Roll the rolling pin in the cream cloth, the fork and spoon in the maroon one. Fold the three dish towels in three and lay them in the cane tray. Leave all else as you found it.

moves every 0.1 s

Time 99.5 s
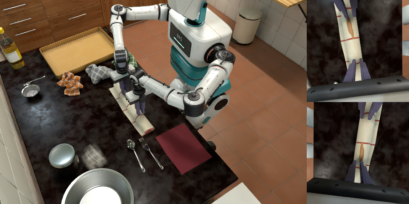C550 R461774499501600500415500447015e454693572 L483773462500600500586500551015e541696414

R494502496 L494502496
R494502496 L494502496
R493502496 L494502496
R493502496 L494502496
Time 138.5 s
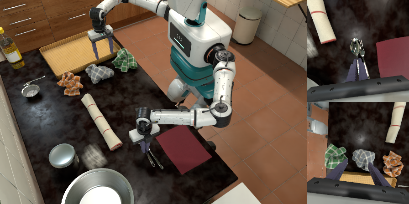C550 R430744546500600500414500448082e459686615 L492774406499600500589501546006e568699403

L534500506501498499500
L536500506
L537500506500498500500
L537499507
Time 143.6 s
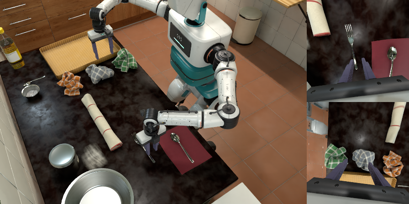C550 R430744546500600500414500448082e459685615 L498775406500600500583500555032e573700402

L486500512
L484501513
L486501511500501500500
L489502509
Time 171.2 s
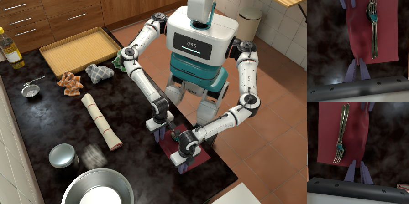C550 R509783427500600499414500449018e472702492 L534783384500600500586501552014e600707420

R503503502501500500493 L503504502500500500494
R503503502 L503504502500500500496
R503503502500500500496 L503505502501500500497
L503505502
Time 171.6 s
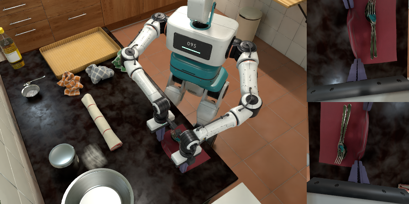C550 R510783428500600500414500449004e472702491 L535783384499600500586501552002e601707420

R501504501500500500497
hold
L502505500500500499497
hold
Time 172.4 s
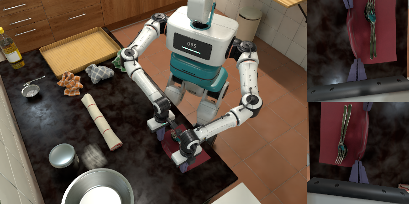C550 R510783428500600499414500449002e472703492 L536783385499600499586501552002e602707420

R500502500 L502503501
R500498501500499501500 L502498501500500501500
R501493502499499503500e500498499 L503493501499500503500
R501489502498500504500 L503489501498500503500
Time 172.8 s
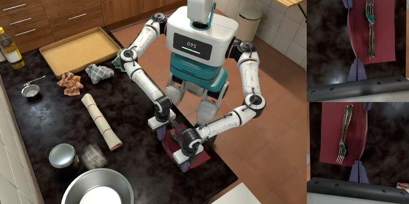C550 R510781428497600498415497448002e472705492 L537781385497600498586503552002e605706420

R502489502498500504500 L503489501498500503500
R502490502497500505500 L503490501497500505500
R504491502497500506500 L504492502497500507500
R505491503496500507500 L506492503496500507500
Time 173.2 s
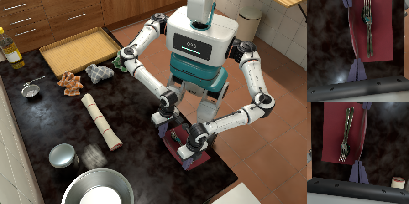C550 R512776429489599494415488448002e472702492 L538777385489599494585513551002e613705419

R506492504496500507500 L506493504496500507500
R507493504496500507500 L506495505497500507500
R507494504496500507500 L507497504496500507500
R507496504496500507500 L507498504496500507500
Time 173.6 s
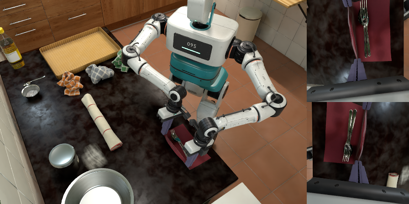C550 R515774431479597487417475450002e474698490 L541774387478597487583525550002e625705420

R507497504495500508500 L507499505496500508500
R507497505495500508500 L507500505495500508500
R508497505495500508500 L508499505495500508500
R508497504495500508500 L508499505495500508500
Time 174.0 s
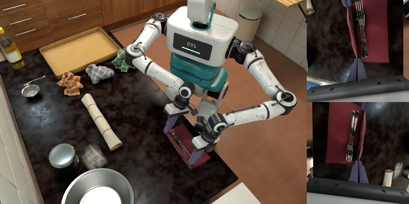C550 R518772433467592480421462452002e479695488 L545774390467592480579539548002e637706423

R508498505495500508500 L507500504495500508500
R507499505496500508500 L507500504496500508500
R507500504496500507500 L507501504496500507500
R508501504496500507500 L506502504496500507500
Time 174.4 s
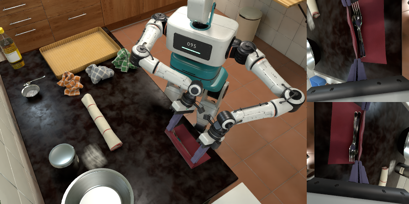C550 R521772435457586474426450455002e485694486 L548774391457586474574551545002e648707428

R507502505496500507500 L506505504496500506500
R506504505496500507500 L506507503496500506500
R507505504496500506500 L506508503496500507500
R507506504496500506500 L506509504496500507500
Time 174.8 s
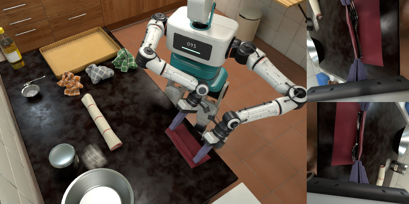C550 R524773436449581470431441458002e492695484 L550777393449581470569559542002e655709433

R506505503497500505500 L504508504497500505500
R503503502498500503500 L502504502498500503500
hold
hold
hold
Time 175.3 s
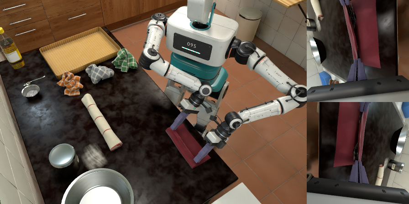C550 R525774437445577467434436460002e496696483 L551779394445577467566564540002e659709435

hold
hold
hold
hold
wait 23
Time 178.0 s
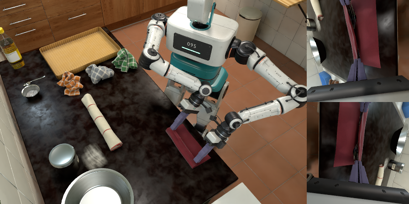C550 R525775437445577467434436460002e496696483 L551779394445577467566564540002e659709435

hold
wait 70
R502499502500500500520e499504500 L502500501500500500520
R504498504e499506500 L504500502
R506499504501500499500e500506500 L506501503500500498500
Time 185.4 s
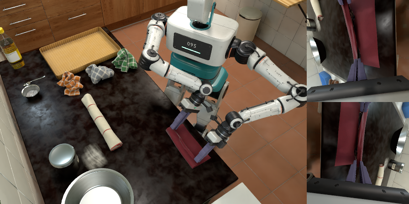C550 R527774438446577467434436460021e496697483 L552779394446577467566564540002e659709436

R507501504502500497500e499503500 L507501504501500497500
R507503504503500496500 L507501505503500496500
R508503505503500495500 L508501505503500495500
R508504505503500495500 L508501505503500495500
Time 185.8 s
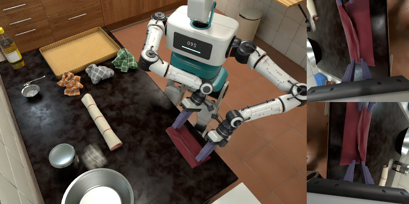C550 R530775440451582471430443457022e495699483 L556779396451582470570558542022e660707436

R507504505503500495500 L508500505503500495500
R507504505503500495500 L507499505503501495500
R507503504503500495500 L506499505503500495500
R506502503503500495500 L506499504504500495500
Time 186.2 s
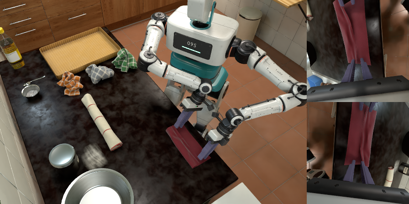C550 R533777442457587474426450455022e494700483 L559779398457586474574550545022e659706435

R505501503504500494500 L506499503504500494500
R505499503504500493500 L506497502504500493500
R504498503504500493500 L505495503504500493500
R504496503504500493500 L505494503504500493500
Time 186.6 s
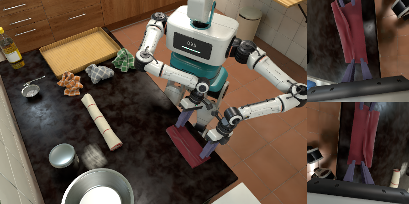C550 R535776444466592480421461452022e490700484 L561777400466592479579540547022e657706433

R503496502504500494500 L504493503504500493500
R502497501503500496500 L502495502503500496500
hold
hold
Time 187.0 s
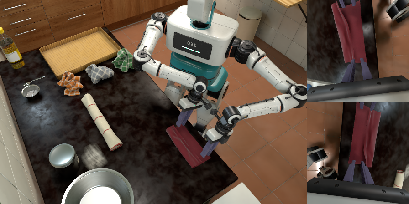C550 R536775444471594483420466451022e487701485 L562776400471594482581534548022e654705431

hold
R502502501502500496504 L502502501503500496504
R503504502505500492500 L504504502505500491500
R503505502506500490500 L504504503506500490500
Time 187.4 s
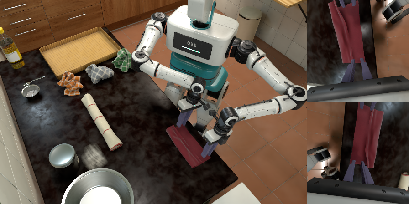C550 R537776444478597487417475450022e485702486 L563777401479597487583525550025e651705430

R504504502506500490500 L504503503506500490500
R505504502506500490500 L504503503506500490500
R504504502506500491500 L504504503506500490500e480497490
R504504502505500491500 L505503502506500490500e481496491
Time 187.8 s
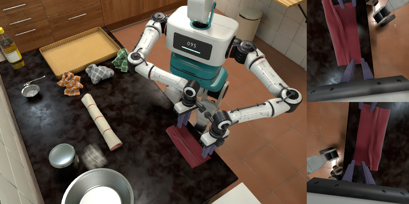C550 R539778445493600496415492448026e481706488 L565778402494600496585507551026e643704425

R504504503505500491500 L504502502505500491500
R502502502503500494500 L502501502503500495500
hold
hold
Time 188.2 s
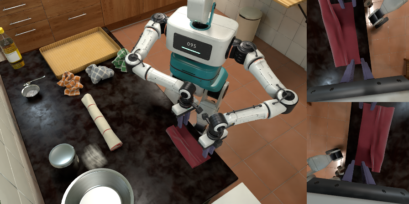C550 R540779446500600500415500448026e478709489 L566778403500600500586500552026e638704423

hold
R500504500 L500505499
R500507500 L500509498
R499509500501500501500 L500510498500499499500
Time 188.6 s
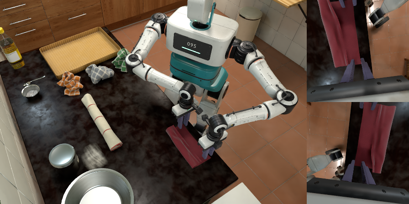C550 R540781446500600500415500448026e478709489 L566781402500600500586500552026e638705423

R499509500 L499509499
L500506500500500500500
hold
R500500500
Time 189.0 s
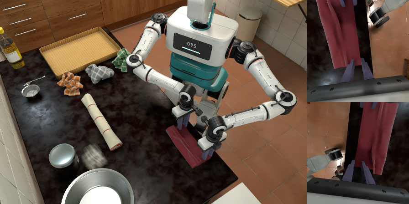C550 R539783446499600500415500448026e479710489 L566783402500600500585500552026e637706423

hold
hold
R500501500 L500502500
R500502500
L500503500
R500502500
R500503500 L500504500
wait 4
R500503499500500500492 L500503499500500500492
R499503499 L499503499
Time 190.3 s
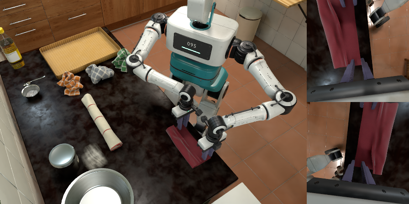C550 R539783446500600500415500448026e479711489 L566783402500600500585500552024e637706423

R497503498 L498504498
R496502498500500500492 L497504498501500500492
R496503498 L497503498
R497503498500500500495 L497503498500500500496
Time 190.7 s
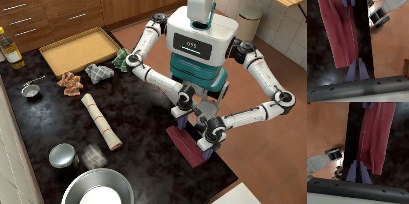C550 R538783445500600500415500448005e478711490 L565783401500600500585500552003e636706423

R497503498 L497504498
R497502498500500500497 L497503498500500500497
R497502498
R497503499
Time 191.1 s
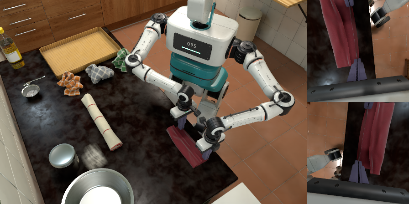C550 R538783445500600500415500448002e477711490 L564783401500600500585500552002e635706423

hold
hold
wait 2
R498499499501501500500 L499500500501500499500
R497494499502501499500 L498496500
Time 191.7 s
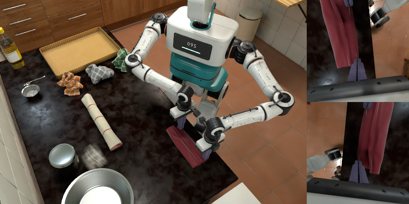C550 R537782445500600501414501448002e477710490 L564783401501600501585499552002e635706422

R498491499 L498492499501500498500
R498490499501500498500 L498490499501500498500
R497490499502500497500 L497491498502500498500
R496490498503500497500 L496492498502500497500
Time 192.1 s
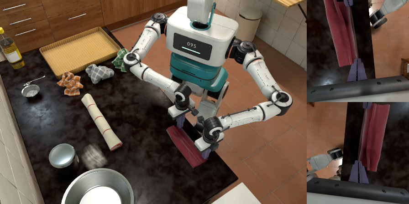C550 R536778444503600503414504448002e476709490 L563779400504600503585496552002e632705422

R497491498503500496500 L496492498502500496500
R497492497503500496500 L495492497502501495500
R496493497503500496500 L494494496503500495500
R495493497502500496500 L493496496503500496500
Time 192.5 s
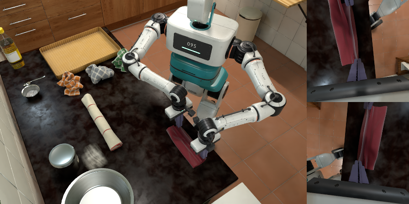C550 R534774443510599508415513449002e474708491 L560776399511599507585487552002e624703420

R494494497502500496500 L493497495502500496500
R494495497503500496500 L493498495501500496500
R494496496503500496500 L493500495502500496500
R493496496502500496500 L492500495502500496500
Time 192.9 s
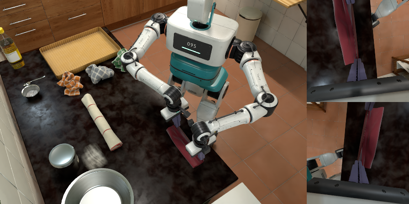C550 R532772441516598511416520449002e473709492 L557775397517598510584480551002e616703419

R493497496502500496500 L492499495502500496500
R493499496502501497500 L492499495502500497500
R494500496502500497500 L492501495502500497500
R494500496502500497500 L493503495501500497500
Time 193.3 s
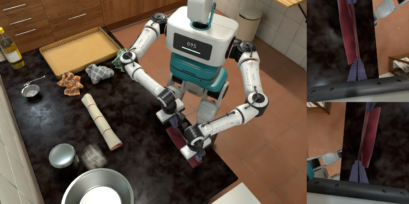C550 R529771440522597514417526450002e472709492 L553775394522597514582474550002e606703419

R494501496502500498500 L493505496501500497500
R494501496501500498500 L493506496501500498500
R494502497501500498500 L494507496501500498500
R494503497501500497500 L494507496501500498500
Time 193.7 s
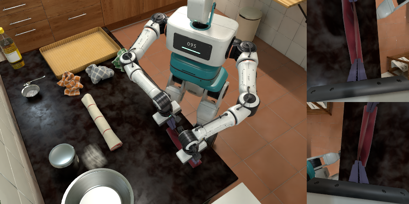C550 R526772438525596516418530451002e472710493 L551777393525595516581470550002e599705420

R497502498501500498500
hold
R500500500
hold
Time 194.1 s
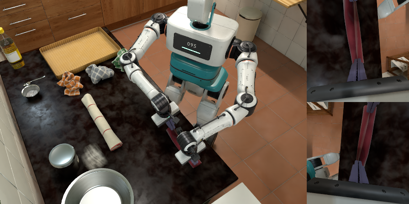C550 R525772438526595516418531451002e472710493 L550778392526595516581470550002e596705421

hold
L500500500500500499500
L500501499
R498501499 L499501499
R497501498 L498501499
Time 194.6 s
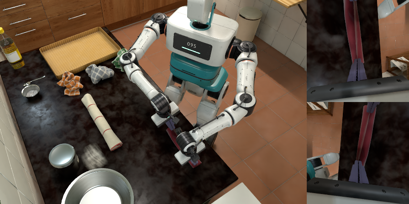C550 R525772437526595516418531451002e472710493 L550778392527595516581469550002e595706421

R497501498 L498501498
R497501498 L498501498
R497501499 L498501499501501500500
R497501499 L498501499
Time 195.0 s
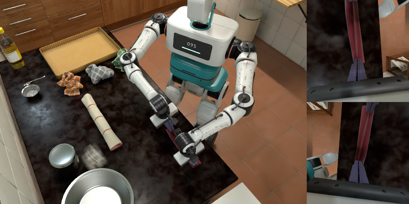C550 R524773437526595516418531451002e472710493 L549779392527595516581469549002e593706422

R497501498 L498501498
R498501498
hold
hold
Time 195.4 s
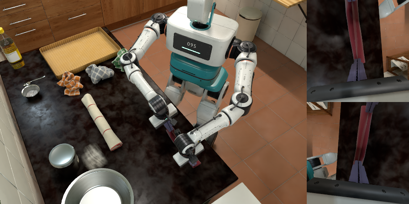C550 R523773436526595516418531451002e472711492 L548779391527595516581469549002e592706422

R497501499498499502518 L497501498498500502518
R494502497496499504500 L494501497496499505500
R492502496496500506500 L493501496495499507500
R492501496496500506500 L494501495496500507500
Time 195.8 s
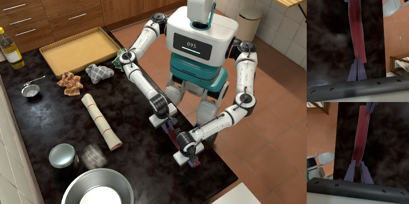C550 R521774435521597512417524449020e471710493 L546779390521597512583476551002e596706421

R493501495496500505500 L493501496497500505500
R493502495497500504500 L493500497498500504500e504496499
R493502495498500504500 L494500496498500504500
R493502496498500504500 L495500496498500504500
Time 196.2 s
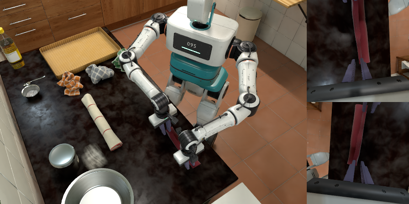C550 R518775433514599508416517448020e471708493 L544779389514599508584483551020e599705420

R494502496498500504500 L494500497498500504500
R494502496498500503500 L494500497498500503500
R494501496498500503500 L495500497498500503500
R494501497498500504500 L495499497498500503500
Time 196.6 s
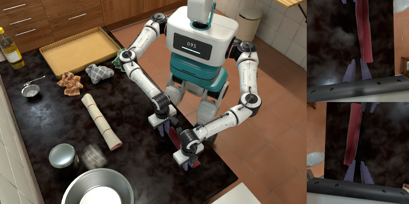C550 R515775431508600505415510448020e471707493 L541779387509600505585490552020e600705420

R495500497498500503500 L495498497498500503500
R495499497498500503500 L495497497498500503500
R494498497498500503500 L496495497498500503500
R495498497498500503500 L496494497498500503500
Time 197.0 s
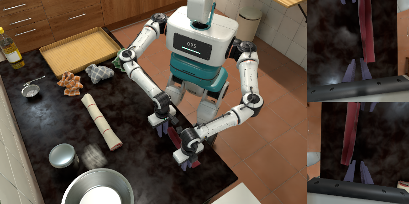C550 R512775430503600502415504448020e471706493 L539778386504600502585496552020e602705420

R496498497498500502500 L496493497498500503500
R496498497499500502500 L496493498499500503500
hold
hold
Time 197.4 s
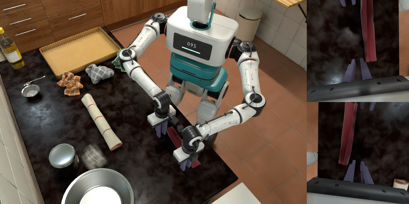C550 R511774429501600500415501448020e471705492 L537776385500600500585500552020e604704420

L500500500
hold
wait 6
R498482502499500501530 L498483502499500500530
R497466505 L497466505
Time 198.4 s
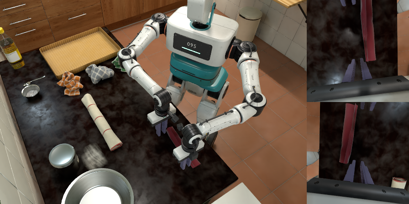C550 R510769429500600499415499448020e470704493 L537770385500600500585500552020e604703420

R496463508500498500500 L497462508499498500500
R495470510500495500500 L498469510500495500500
R492474513500492500500 L500474513501492500500e505486500
R491475516501490500500 L502475517501490500500e508487500
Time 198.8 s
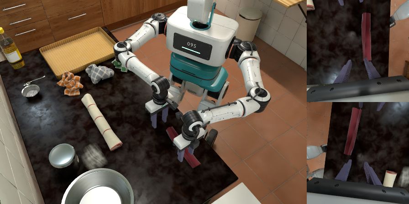C550 R507756434500600499420499440050e465697496 L537757390500600499580501560050e606696419

R488477519501489500500 L506476521500489500500e513487500
R485479522500489500500 L510478525500489500500
R482480526500489500500 L514480528500488499500
R481482528501489500500 L516481532501488499500
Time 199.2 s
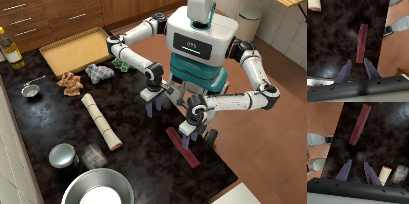C550 R501747445500600499431499427050e457692503 L541747402500600498568501573050e613691419

R479485531501488500500 L519484536501489500500
R477488534501488500500e475491530 L522487540501489500500
R474491538501489500500e474488536 L524490543501489500500
R475495537501490500500e477494535 L524493543501489500500
